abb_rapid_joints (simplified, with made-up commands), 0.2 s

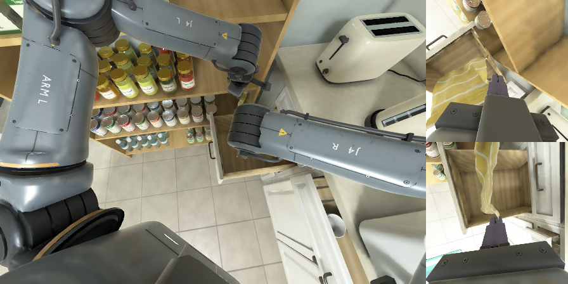R joints 113 3 -109 109 -78 -3 -28, 447 1 918, 36 -11 -93, 61 -72 32, 2. L joints 120 20 -128 93 -57 2 -111, 622 149 949, 42 6 -91, 91 -6 41, 2. Torso joints 562. Base. Head 31 69. Camera 208 29 1429, 31 19 -93, 52 -85 0
T_ROB_R: MoveAbsJ [112.7,3.0,-108.8,108.8,-77.6,-2.9,-28.0], v10, fine, tool0;
T_ROB_R: g_MoveTo 1.6;
T_ROB_L: MoveAbsJ [120.2,19.5,-127.9,92.9,-57.2,2.4,-110.8], v10, fine, tool0;
T_ROB_L: g_MoveTo 1.8;
Set_torso [561.9];
Set_base [0.0,0.0,0.0];
Set_head [31.4,68.8];

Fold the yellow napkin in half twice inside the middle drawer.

T_ROB_R: MoveAbsJ [116.6,2.8,-111.0,108.2,-75.3,4.5,-33.3], v80, fine, tool0;
T_ROB_R: g_MoveTo 0.2;
T_ROB_L: MoveAbsJ [119.5,18.4,-129.1,91.7,-55.3,2.4,-116.2], v60, fine, tool0;
T_ROB_L: g_MoveTo 0.0;
